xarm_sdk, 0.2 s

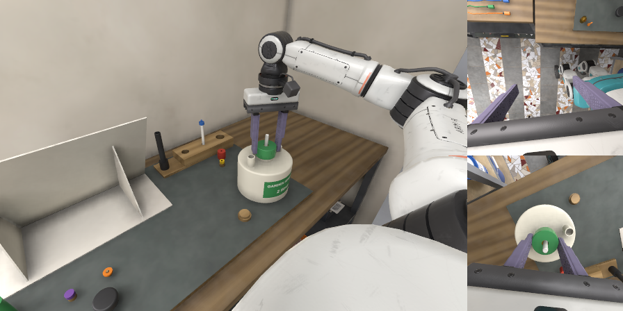R 389 -549 158, 0 0 -100, 65 76 0, 57. L 230 340 371, 0 0 -100, 0 -100 0, 128. Base. Head -51 35. Camera 124 -69 507, 51 -64 -57, -78 -62 0
right.set_servo_cartesian([389.1, -549.1, 157.9, 179.9, 0.1, 139.2])
right.set_gripper_position(378)
left.set_servo_cartesian([229.5, 340.5, 371.3, 179.9, -0.1, 0.1])
left.set_gripper_position(850)
base.move(0.0, 0.0, 0.0)
head.move(-51.5, 35.0)

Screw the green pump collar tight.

right.set_servo_cartesian([389.9, -548.4, 155.0, 179.9, 0.1, 111.7])
right.set_gripper_position(312)
left.set_servo_cartesian([230.0, 339.9, 371.4, 180.0, -0.1, 0.1])
